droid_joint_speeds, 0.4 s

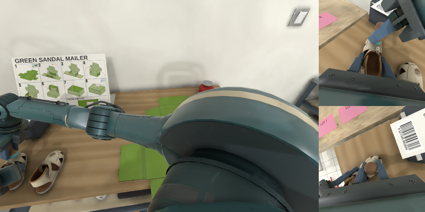R joints 67 6 -46 41 55 -72 -7, 683 -74 55, 30 32 -90, 51 -85 -13, 27. L joints 82 11 -111 74 -146 35 -106, 628 -44 29, 68 -36 -64, -47 -88 -1, 47. Torso joints 357. Base. Head -60 38. Camera 71 -75 498, 40 -68 -61, -86 -50 0

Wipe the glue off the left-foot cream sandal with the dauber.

[0.13, -0.12, 0.04, -0.39, 0.04, 0.10, -0.20, 1.00, 0.00, 0.00, 0.00, 0.00, 0.00, 0.00, 0.00, 0.66, 0.000, 0.000, 0.000, 0.000, 0.00, 0.00]
